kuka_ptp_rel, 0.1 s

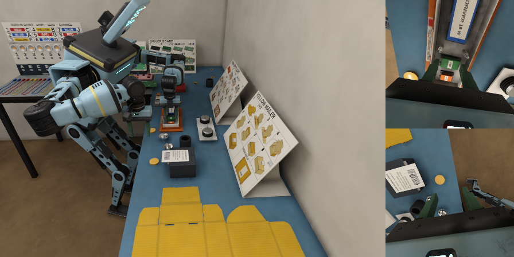R joints 118 77 -80 120 -84 100 -61, 404 -384 165, 0 0 -100, -97 -26 0, 59. L joints 109 12 -91 101 -98 88 14, 426 -19 45, 0 -1 -100, 97 26 0, 50. Torso joints 406. Base. Camera 773 -1098 700, -16 82 -55, 98 20 1

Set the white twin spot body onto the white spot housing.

R: PTP_REL {A1 0.84, A2 -3.85, A3 -1.50, A4 -1.58, A5 -0.38, A6 -0.73, A7 2.20}
R: GRIP(92.3)
L: PTP_REL {A1 1.53, A2 1.57, A3 1.58, A4 1.60, A5 1.75, A6 1.54, A7 2.35}
SET_torso({t1 -1.2})
